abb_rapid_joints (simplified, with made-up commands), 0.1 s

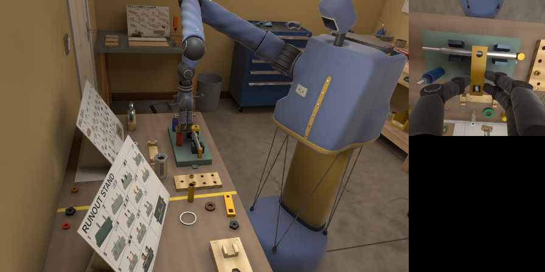R joints 125 46 -123 120 -72 17 92, 658 -274 134, -1 0 -100, 37 93 0, 25, tips 0 -23 176, 15 24 178, -15 24 178. Torso joints 597. Base. Camera 1328 717 845, -53 -66 -53, -81 58 8
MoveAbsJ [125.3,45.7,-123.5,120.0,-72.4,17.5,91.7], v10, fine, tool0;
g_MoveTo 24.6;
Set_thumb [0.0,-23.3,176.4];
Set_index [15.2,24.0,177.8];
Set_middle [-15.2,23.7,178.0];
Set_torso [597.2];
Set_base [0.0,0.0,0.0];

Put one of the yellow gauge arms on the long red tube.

MoveAbsJ [124.6,46.4,-123.4,119.7,-71.6,17.5,91.1], v50, fine, tool0;
g_MoveTo 9.6;
Set_thumb [0.0,-9.2,171.6];
Set_index [15.2,12.1,173.8];
Set_middle [-15.2,12.3,174.6];
Set_base [0.0,-0.1,0.0];
